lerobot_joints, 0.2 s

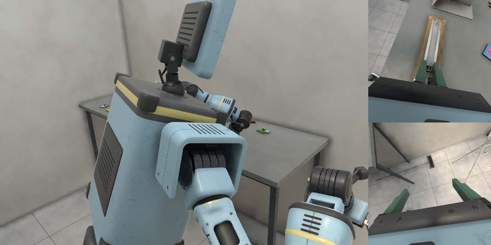R joints 9 56 29 139 -115 86 13, 399 -390 172, 58 16 -79, 27 -96 0, 110. L joints 110 40 -115 78 -108 101 152, 510 435 43, -24 64 -73, 93 36 0, 16. Torso joints 442. Base. Camera -195 -782 701, 35 86 -36, 92 -40 -6
{"right_j1.pos": 8.6, "right_j2.pos": 55.9, "right_j3.pos": 29.5, "right_j4.pos": 138.6, "right_j5.pos": -114.6, "right_j6.pos": 85.7, "right_j7.pos": 13.3, "right_grip.pos": 100, "left_j1.pos": 109.9, "left_j2.pos": 40.2, "left_j3.pos": -115.3, "left_j4.pos": 78.2, "left_j5.pos": -107.8, "left_j6.pos": 100.9, "left_j7.pos": 151.8, "left_grip.pos": 15, "t1.pos": 441.5, "forward.pos": 0.0, "left.pos": 0.0, "turn_left.pos": 0.0}

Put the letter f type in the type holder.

{"right_j1.pos": 8.5, "right_j2.pos": 55.9, "right_j3.pos": 29.4, "right_j4.pos": 138.6, "right_j5.pos": -114.6, "right_j6.pos": 85.7, "right_j7.pos": 13.3, "right_grip.pos": 100, "left_j1.pos": 110.0, "left_j2.pos": 40.4, "left_j3.pos": -115.2, "left_j4.pos": 78.6, "left_j5.pos": -108.0, "left_j6.pos": 100.7, "left_j7.pos": 152.2, "left_grip.pos": 25, "t1.pos": 441.5, "forward.pos": -0.1, "left.pos": 0.0, "turn_left.pos": 0.0}
